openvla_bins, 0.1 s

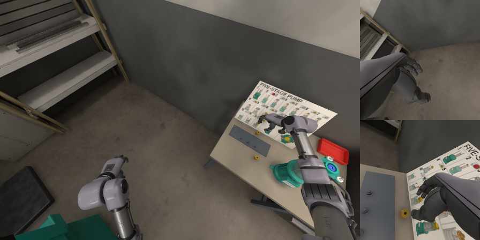R 551 38 798, 0 49 87, -32 -83 46, 41, tips 15 18 124, 23 74 125, 5 74 125, -11 40 66, -27 37 60. L -286 251 615, -5 51 86, 12 86 -50, 59, tips 15 -10 125, 24 -84 126, 5 -84 125, -14 -85 122, -36 -84 109. Base. Camera 1574, 0 -49 -87

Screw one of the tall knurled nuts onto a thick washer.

131 133 131 127 125 124 106 128 128 128 128 128 128 128 128 128 128 128 128 128 128 128 128 128 128 128 128 128 159 128 128 128 128 128 128 128 128 128 128 128 128 128 128 128 128 128 128
